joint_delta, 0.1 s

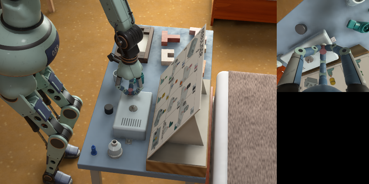R joints 22 40 107 7 27 -60, 427 -183 83, 0 1 -100, 84 54 0, 13, tips 0 -14 145, 13 7 145, -13 8 145. Torso joints 288. Base. Camera 690 -1358 1237, -14 71 -69, 98 18 -1

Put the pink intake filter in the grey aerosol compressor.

R500503499499499499487t500508496i488494493m512494493
